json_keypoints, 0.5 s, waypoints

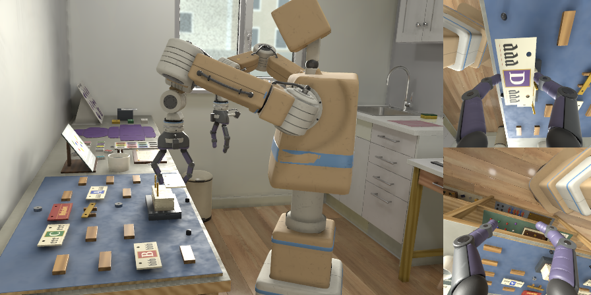R 377 -262 150, 0 0 -100, -71 70 0, 68, tips 0 -43 146, 0 42 147. L 387 164 138, -1 0 -100, 86 51 -1, 53, tips 0 36 146, 0 -34 147. Base. Camera -97 1279 518, 28 -93 -22, -95 -30 3
{"right": {"points": [377.7, -261.2, 270.3, 408.7, -292.4, 150.3, 345.9, -230.8, 150.3], "thumb": [0.0, -42.9, 146.1], "index": [0.0, 41.6, 146.5]}, "left": {"points": [388.4, 164.2, 258.0, 418.8, 183.3, 137.8, 355.9, 145.7, 138.2], "thumb": [0.0, 35.9, 146.1], "index": [0.0, -34.0, 146.6]}, "base": [0.0, 0.0, 0.000]}

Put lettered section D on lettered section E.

{"right": {"points": [377.7, -262.6, 270.0, 409.1, -293.9, 149.9, 345.7, -231.6, 150.0], "thumb": [0.0, -43.7, 146.1], "index": [0.0, 42.8, 146.6]}, "left": {"points": [431.4, 92.9, 255.9, 457.0, 108.3, 136.0, 406.2, 78.5, 135.8], "thumb": [0.0, 28.9, 145.0], "index": [0.0, -23.5, 145.3]}, "base": [0.1, 0.2, -0.001]}
